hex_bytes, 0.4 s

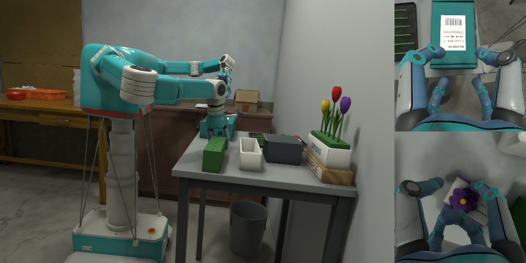R 97 245 938, 17 97 19, -63 25 -73, 9, tips 0 -40 123, 29 0 129, 0 -17 79, -30 0 128. L 127 71 1310, -15 74 -66, -81 -48 -35, 60, tips 0 36 124, 37 0 123, 0 -37 123, -36 0 123. Base. Camera 1043, 1 21 98, 100 -6 0

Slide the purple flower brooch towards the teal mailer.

7186728658097C2708ED78008008007FF80D8068008008007D47F3809800800800800800800871800800800800800800800800800800800800800800800
